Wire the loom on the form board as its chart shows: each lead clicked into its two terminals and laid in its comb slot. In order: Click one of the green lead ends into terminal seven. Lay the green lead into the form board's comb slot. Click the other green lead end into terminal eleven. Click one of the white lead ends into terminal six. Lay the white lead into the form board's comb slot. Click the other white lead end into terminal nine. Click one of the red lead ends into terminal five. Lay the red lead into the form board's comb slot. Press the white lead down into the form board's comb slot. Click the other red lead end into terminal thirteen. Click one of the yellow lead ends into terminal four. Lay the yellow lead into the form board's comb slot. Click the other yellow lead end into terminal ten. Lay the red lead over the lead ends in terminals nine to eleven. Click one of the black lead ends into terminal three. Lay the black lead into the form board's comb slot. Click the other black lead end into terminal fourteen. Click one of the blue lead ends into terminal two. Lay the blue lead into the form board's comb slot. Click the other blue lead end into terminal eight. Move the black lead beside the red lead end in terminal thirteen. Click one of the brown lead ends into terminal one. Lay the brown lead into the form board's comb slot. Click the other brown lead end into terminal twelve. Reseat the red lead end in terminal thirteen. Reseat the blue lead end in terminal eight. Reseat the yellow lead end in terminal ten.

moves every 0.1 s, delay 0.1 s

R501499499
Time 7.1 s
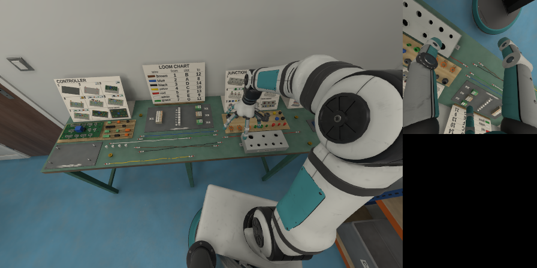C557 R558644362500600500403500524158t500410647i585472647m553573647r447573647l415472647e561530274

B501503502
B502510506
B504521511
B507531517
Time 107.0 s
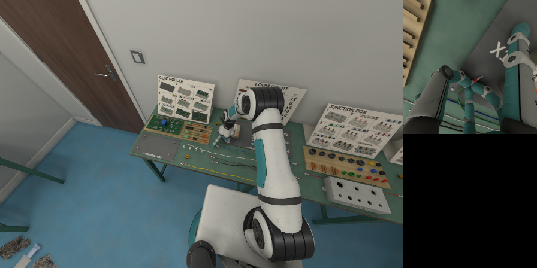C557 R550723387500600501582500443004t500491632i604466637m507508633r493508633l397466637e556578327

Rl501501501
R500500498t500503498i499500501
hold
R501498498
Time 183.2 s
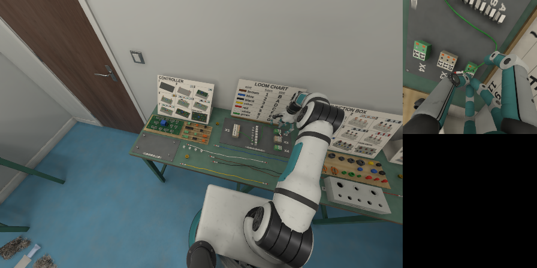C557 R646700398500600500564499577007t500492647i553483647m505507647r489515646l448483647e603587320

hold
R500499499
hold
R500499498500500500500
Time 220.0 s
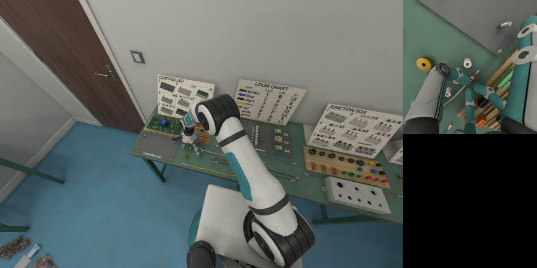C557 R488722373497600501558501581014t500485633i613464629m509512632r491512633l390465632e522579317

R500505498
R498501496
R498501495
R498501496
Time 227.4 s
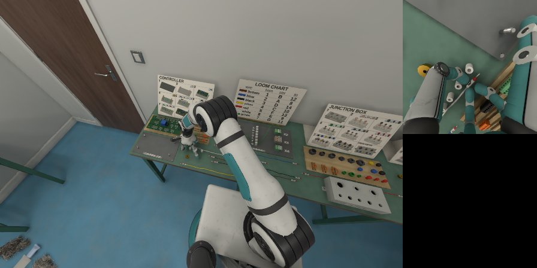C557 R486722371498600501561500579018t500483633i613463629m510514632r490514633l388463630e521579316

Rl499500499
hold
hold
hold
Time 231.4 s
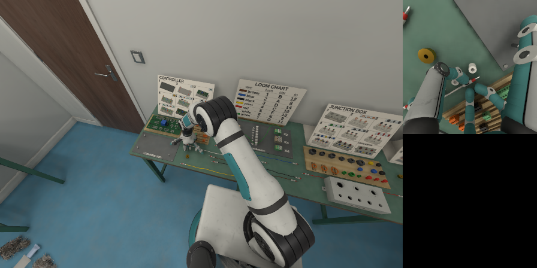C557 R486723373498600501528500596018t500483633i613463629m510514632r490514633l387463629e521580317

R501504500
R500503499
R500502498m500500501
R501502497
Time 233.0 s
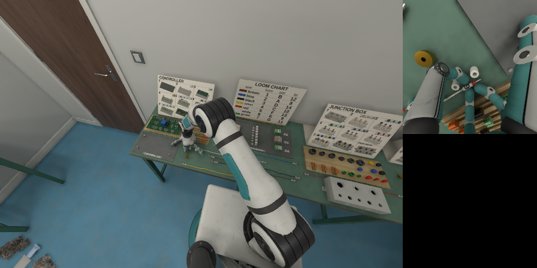C557 R486725372498600501529500596017t500483632i613463629m510513633r490513632l387463629e520582317

hold
hold
Rt500499500
hold
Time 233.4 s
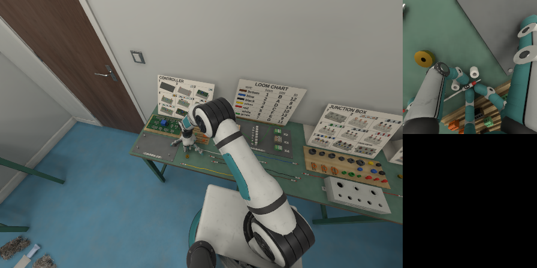C557 R486725372498600501529500596018t500483632i613463629m510513633r490514632l387463629e520582317

Rm501501500
Rt500502500m499498500r502499500
Rt500504500m497496500r503497500
Rt500505500
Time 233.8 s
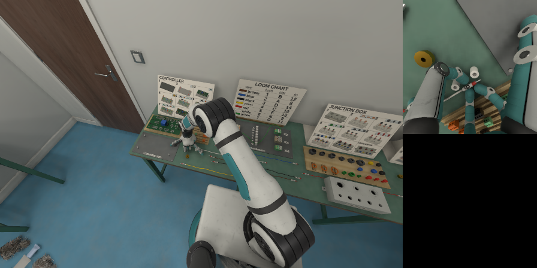C557 R486725372498600501529500596015t500485632i613463629m509512633r491513632l387463629e520582317

Rt500505500m497496500r503496500
Rt500505500m497496500r502496500
Rt500505500m497496500r503496500
Rt500501500m497496500r503496500
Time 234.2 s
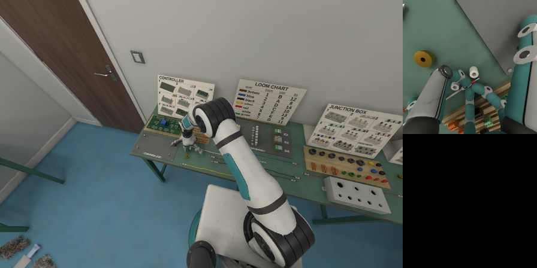C557 R486725372498600501529500596005t500490633i613463629m506509633r493509633l387463629e520582317

R501500498t500501499i499500501m499499499r501499499l501500501
R500499498t500503497i496501503m498498497r502498497l503501503
R499499499i494502505l506502506
R497498500t500504497i494502505m497497497r503497497l507503506
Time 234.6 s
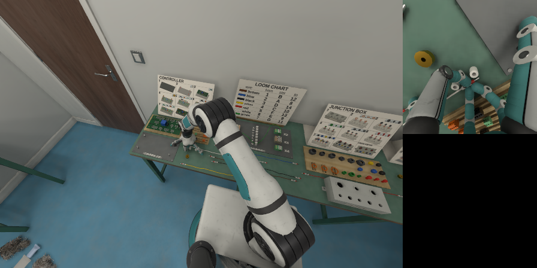C557 R486725372498600501529500596005t500490632i611464631m506508633r493509633l390464631e520582317

R497499500i494502505l507502506
Ri494502505l506502505
Rt500503498i494502505l506502505
hold
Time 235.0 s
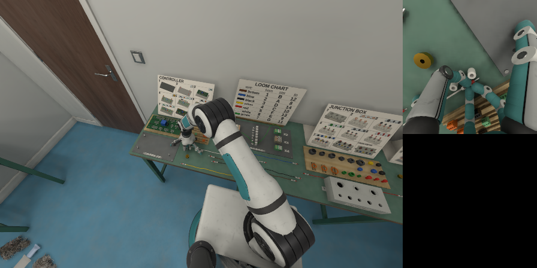C557 R485725372498600500529500596004t500491632i608465633m506508633r493509633l393466635e519582317

hold
Rt500502499i497501503m498498499r502498499l502500501
Rt500501500i499500500m500499500r501500500l501500500
Rt500499500i500500499m500501500r500501500l499500500
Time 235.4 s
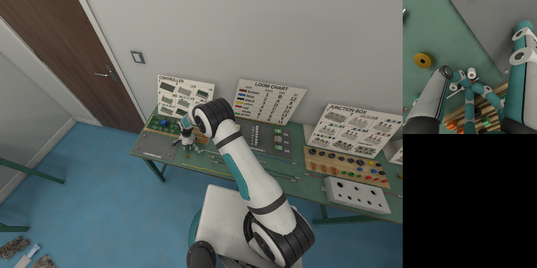C557 R485725372498600500529501596005t500490633i608464633m507508634r493509633l394466635e519582317

Ri501500499m501501499r499501499l498500499
Rt500498499i500500501l499500500
Rt500498500m501501500r499501500l501500501
Rt500496500m502504500r498504500
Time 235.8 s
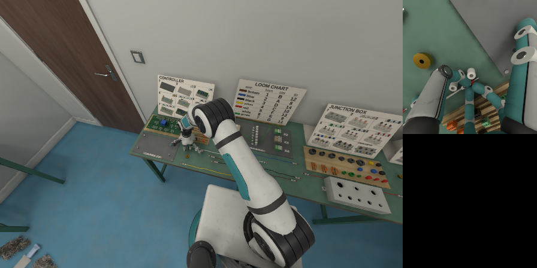C557 R485725372498600500529500596008t500489632i610464632m508509633r492510633l392465634e520582317

Rt500496500i499501501r498503500
Ri498501501m502503500
hold
Ri497501502l502501502
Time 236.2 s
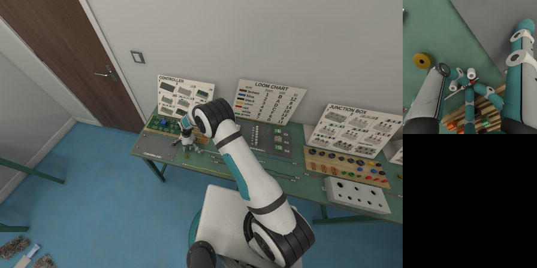C557 R484725372498600500529500596015t500485632i609464633m510513633r490513633l392465634e519582317

Ri499500500
Ri499500500
R503500499i499500499
R505500498i499500499l503500502
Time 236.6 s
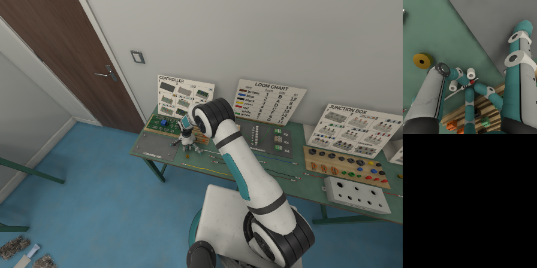C557 R485725372498600500529500596016t500485632i608464633m510513633r490513633l392465634e520582317

R505500498i499500499
R505501497i500501498l502501502
R504503497l503502503
R503503498i501500496l503502503
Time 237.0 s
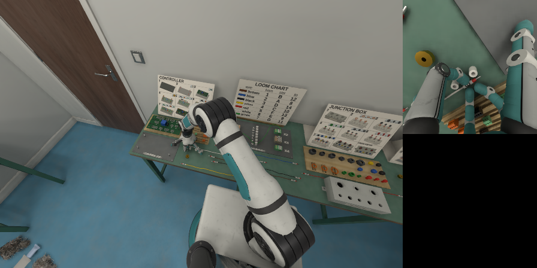C557 R486725372498600500529500596016t500485632i608465632m510513633r490513633l395465636e520582317

R502503498i499500498l501502501
Ri500500498l500501500
Ri505498494l499501500
Ri506498494l502502502
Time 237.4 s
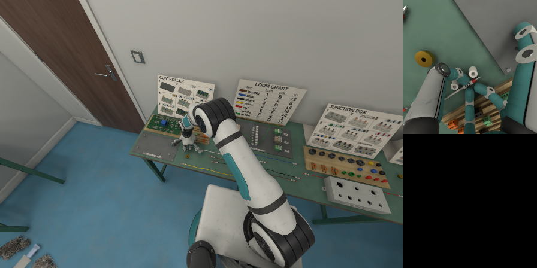C557 R486725372498600500529501596016t500485632i605466633m510513633r490513633l394465635e520582318

Ri503499498l502502502
Ri507498494l500502500
Ri502499499
Ri505498496
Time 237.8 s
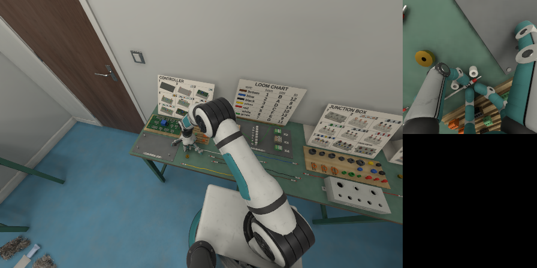C557 R486725372499600500530501595016t500485632i608465632m510513633r490513633l395466636e520582318

hold
hold
R501501499t500498500i500500501m501501500r499502500l492499493
R500499499501499501500i503499499l493500495
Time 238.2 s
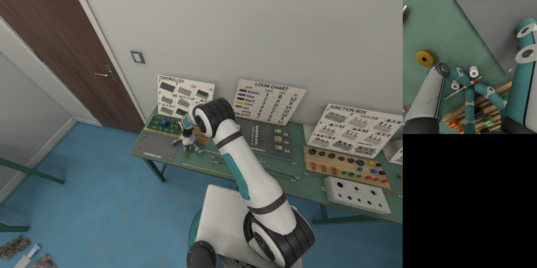C557 R486725372499600499530501595017t500484632i611464630m510513633r490513633l395466636e520582318

R501498499i504499497l493499494
R502498498i501500499l491498492
R502499498501499501500l496497495
R502500498l498498498
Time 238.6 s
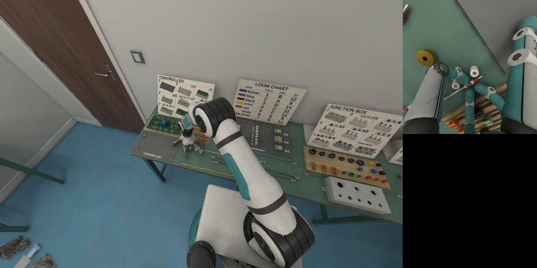C557 R486725371498600500528500596019t500483632i610464631m511514633r489515633l387464629e520581317

R501501499i499501501
R501502499t500499501i499500501
Rl501500501
hold
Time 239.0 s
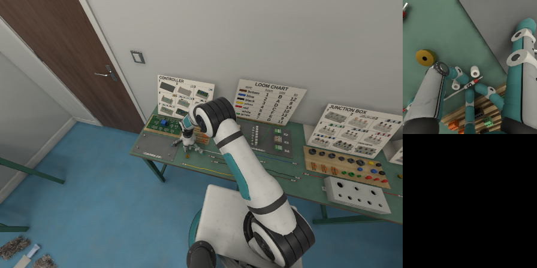C557 R486725372497600500528501596020t500482633i611464631m511514633r489515632l387463629e520582318

Ri500500499
Rm499501500
Rt500501500i504499496m499500500
Rt500504500i503499497m497497500r502497500
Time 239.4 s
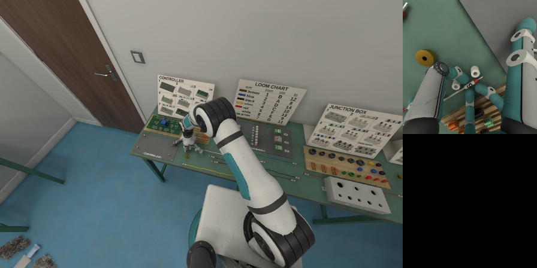C557 R486725372497600500528501596020t500482633i611464631m510514633r489515632l387463629e520582318

Rt500505500m497496500r503496500
Rt500505500i502500498m497496500
Rt500505500m497496500r503496500
Rt500505500m497496500r503496500
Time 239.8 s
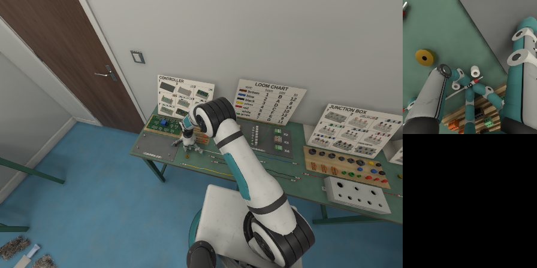C557 R486725372498600500528500596007t500489633i611464631m507509633r492510633l387463629e520582318

Rt500505500m497496500r503496500
Rt500500499m499499500r502498500
R500499498t500502498i501500499m498498498r501499498l501500501
R500496498t500504496i498501502m498497496r502498496l504501504
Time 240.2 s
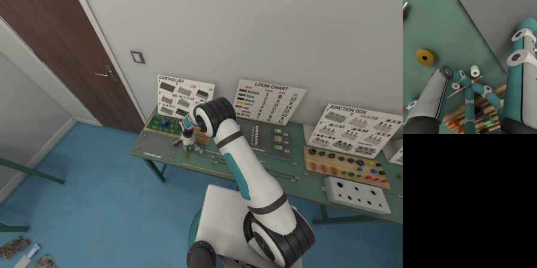C557 R486725372498600500528500596005t500490633i611464631m507508634r493509633l387463629e520582317

R501491498t500504497i495501504r502498497l507502506
R501488499i494501505m497497497r503497498l507502506
R502481500500502499500t500503498i496501503l506502505
R503473499500505499500i498501502l506502504
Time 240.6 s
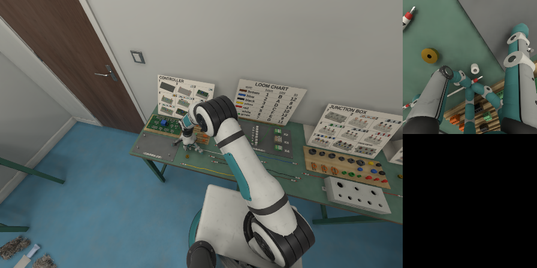C557 R487720371499600500529500596005t500491632i604466637m506509633r493509633l395466636e521578316

R504465499500509499500
R505458499500514499500i498501502l504501503
R506454500499517499500l505502503
R508453500499519499500i499500500
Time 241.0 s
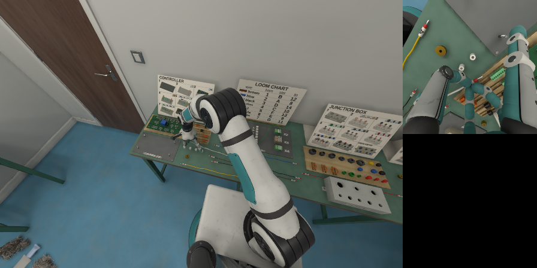C557 R489701372500600500550500587004t500491632i601467639m506508633r493509633l402468641e525566311

R515457501498520499500l502501501
R525462502498522499500l503501502
R537472503498524499500l503501502
R547482504498525500500i504499497
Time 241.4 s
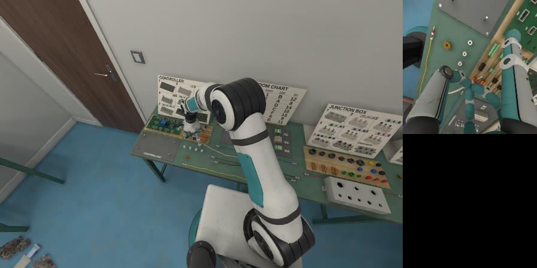C557 R499688373501600498573501568004t500491632i598468641m506508633r493509633l405469642e533556307

R554492505498524500500l501500500
R557498505499522499500
R557501505499521499500l501500500
R556502505498521499500
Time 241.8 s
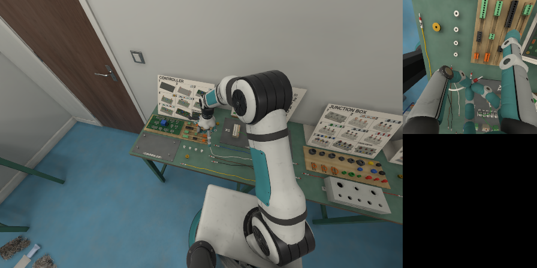C557 R525686376499600495593503536004t500491632i598468642m506508633r493509633l407469643e544553308

R555505505498522500500
R554509505499523500500
R550516504499522499500
R543523503498521500500
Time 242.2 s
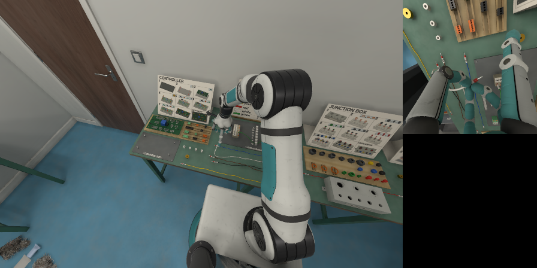C557 R544691378497600493600503507004t500491632i598468642m506508633r493509633l407470643e555555312

R534530503499520500500
R528535502499519500500
R524537501499518500500
R522538501500517500500
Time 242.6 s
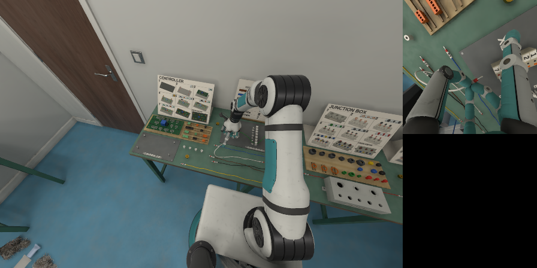C557 R557705380495599492598503478004t500491632i598468642m506508633r493509633l407470643e561564320

R518536500500514500500
R513531499500510500500
R508520500500506500500
hold
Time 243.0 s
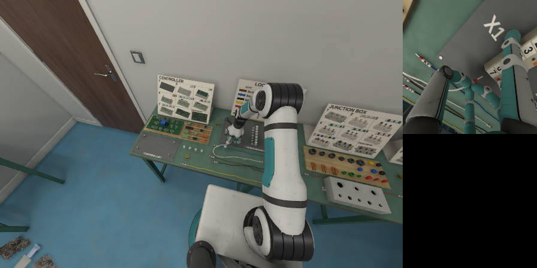C557 R563719380493599492593503462004t500491632i598468642m506508633r493509633l407470643e565574325

R501500499501500500500
hold
hold
hold
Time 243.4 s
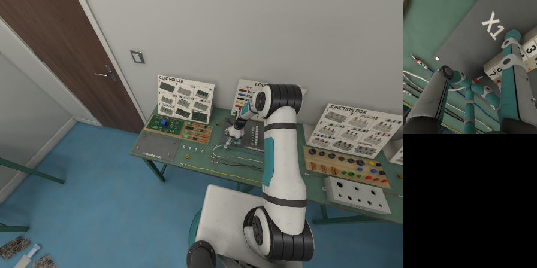C557 R563719380493599492593504463004t500491632i598468642m506508633r493509633l407470643e565574325

hold
hold
hold
hold
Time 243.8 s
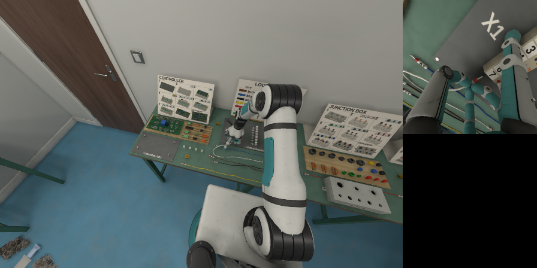C557 R563719380493599492593504463004t500491632i598468641m506508633r493509633l407470643e565574325

R502498502t500504498m497496497r503497497
R504497506t500506496i504499497m496495495r504496496l501501501
R504498506i503499498l502501501
R503499503m496494495r504495496l503501501
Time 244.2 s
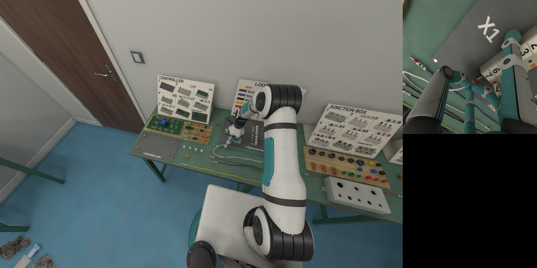C557 R564719383493599492593504463004t500491632i598468641m506509633r493509633l408470644e566575326

R502498502500500499500i502499498
R502497503500500497500l501500501
R500495504497500491500l501500501
R498493505494499485500
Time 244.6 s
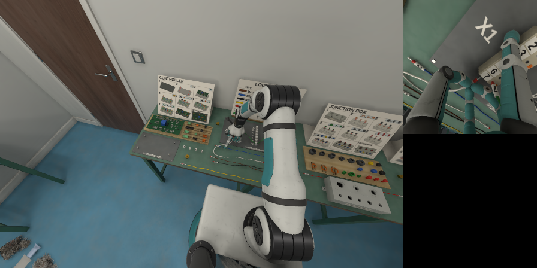C557 R564718383502599488593494463004t500491632i595469643m505509634r493508633l410471645e564576327

R497493507493499482500
R496494508494499480500
R496495508495499479500
R496496508496499481500
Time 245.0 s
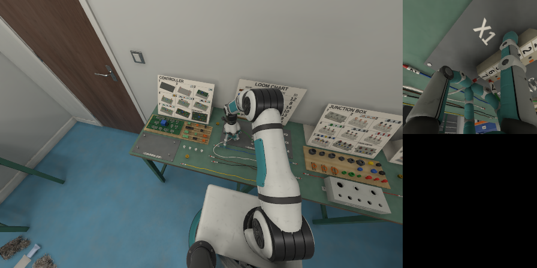C557 R563716385526594480588468465004t500491633i595469643m504511634r493507632l411471645e554582329

R497497507499498487500
R499496505501498494500
R501495503502499498500
R502495503503499499500
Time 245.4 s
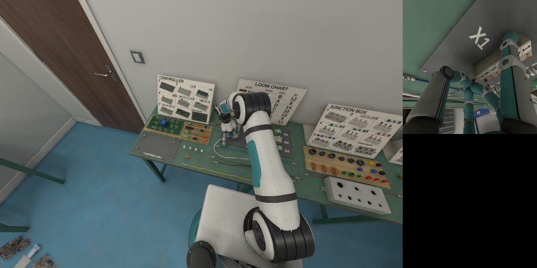C557 R563715388538591481584458467002t500491633i595469643m505505631r492507633l411471645e550585329

R502496504503499499500
R502497504503500499500
R503498504
R503498503
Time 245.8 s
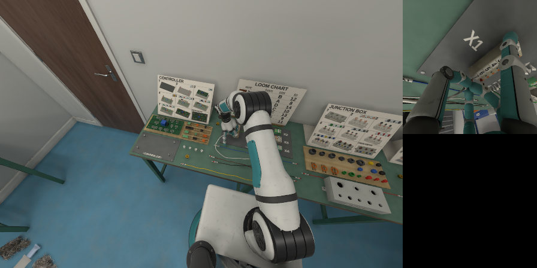C557 R564714390539591484584458466002t500492633i595469643m505504630r492508633l411471645e550584329

R502499502500499500500
hold
hold
hold
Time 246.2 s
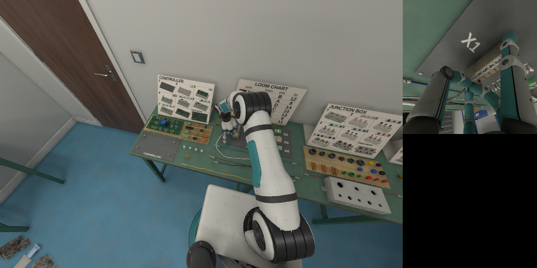C557 R564714391539591484584458466002t500492633i595469643m504504630r492509634l411471645e550584329

R500497495
R499494492
R498488493
R498483496500498503500
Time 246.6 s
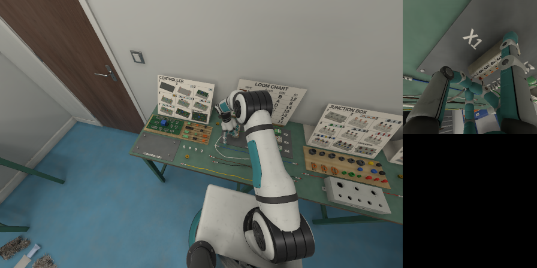C557 R563712389539591484584458466001t500492632i595469643m504504630r492509634l411471645e550581328

R499481498498490512500
R501483499495483521500
R504486503493480524500
R505490508491479524500
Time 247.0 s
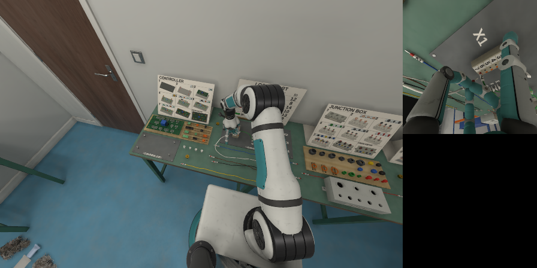C557 R563704390515597484598483492001t500492632i595469643m504504630r492509634l411471645e556574325

R506495512488479523500
R508499513487480522500
R511503511489484518500
R514506507492489512500
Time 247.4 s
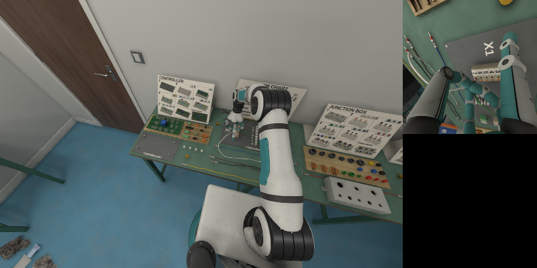C557 R565704394496595470598510517001t500492632i595469643m504504630r492509634l411471645e565585330

R515509502495494505500
R515510498t500505496r505494494
R509507497500500500500
hold
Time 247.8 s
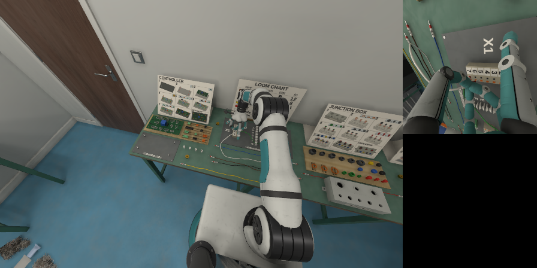C557 R570708395493593465596515521001t500492632i595469643m504504630r492509634l411471645e568592332

hold
hold
R494494498506508495500
R486491497511516489500
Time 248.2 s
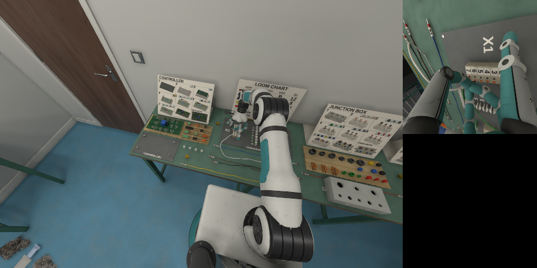C557 R568708394495595471599509514001t500492632i595469643m504504630r492509634l411471645e567589331

R483491493513519486500
R485496489512520485500
R488499485511520484500
R489502483509519483500
